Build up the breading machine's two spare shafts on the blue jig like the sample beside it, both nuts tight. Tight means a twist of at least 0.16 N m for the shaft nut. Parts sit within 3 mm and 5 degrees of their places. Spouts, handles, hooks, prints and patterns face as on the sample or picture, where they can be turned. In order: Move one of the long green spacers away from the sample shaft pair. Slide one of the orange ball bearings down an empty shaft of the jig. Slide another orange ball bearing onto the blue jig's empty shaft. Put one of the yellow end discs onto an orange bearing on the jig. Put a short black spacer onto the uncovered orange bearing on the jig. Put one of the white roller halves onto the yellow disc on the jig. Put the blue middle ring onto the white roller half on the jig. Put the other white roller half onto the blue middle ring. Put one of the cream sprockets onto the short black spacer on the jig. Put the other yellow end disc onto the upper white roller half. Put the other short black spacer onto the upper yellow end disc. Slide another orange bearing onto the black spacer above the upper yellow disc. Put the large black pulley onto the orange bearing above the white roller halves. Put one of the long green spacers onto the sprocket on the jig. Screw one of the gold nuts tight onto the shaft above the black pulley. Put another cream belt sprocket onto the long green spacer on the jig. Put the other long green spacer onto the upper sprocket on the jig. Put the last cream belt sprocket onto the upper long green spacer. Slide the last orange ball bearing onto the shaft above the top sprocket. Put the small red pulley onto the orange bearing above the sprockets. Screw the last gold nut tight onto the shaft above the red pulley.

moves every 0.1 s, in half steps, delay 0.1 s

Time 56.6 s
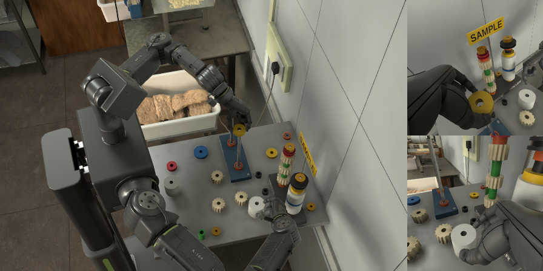C555 R534849419446577533552500586027t513512604i513566605m505537562r492534555l482532550e504789329 L517808472500591459400500501024t513488605i513439606m505462553r492464547l482465543e447787548

L497522501
L497528501
L496536500
L497544501
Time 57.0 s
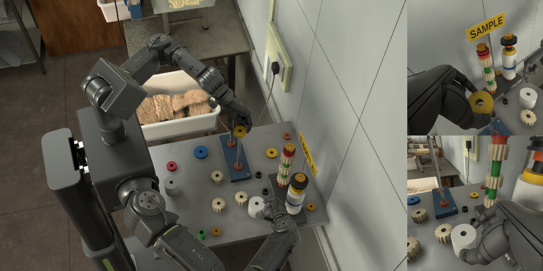C555 R534849419446577533552500586027t513512604i513566605m505537562r492534555l482532550e504789329 L517812472500591459400500501024t513488605i513439606m505462553r492464547l482465543e446789548

L497560501
L498578499
L498600499
L496618498
